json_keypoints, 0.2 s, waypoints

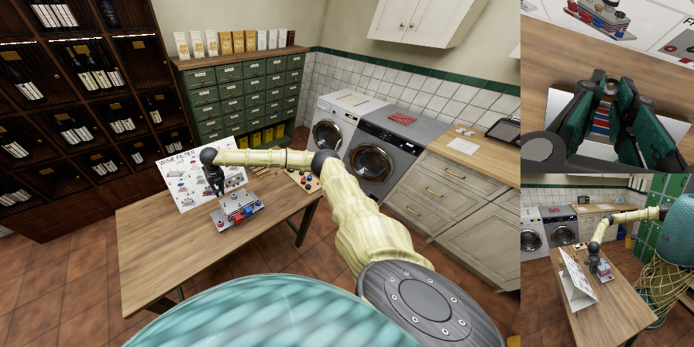R 752 -54 106, 1 0 -100, 19 -98 0, 16. Base. Camera 126 -32 813, 66 -27 -70, -38 -92 0
{"arm": {"points": [751.2, -54.2, 226.0, 748.7, -36.3, 106.0, 755.7, -71.9, 106.0]}, "base": [0.0, 0.0, 0.000]}

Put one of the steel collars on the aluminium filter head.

{"arm": {"points": [738.5, -59.7, 276.0, 737.2, -49.7, 156.0, 741.0, -69.3, 156.0]}, "base": [0.2, 0.0, -0.001]}
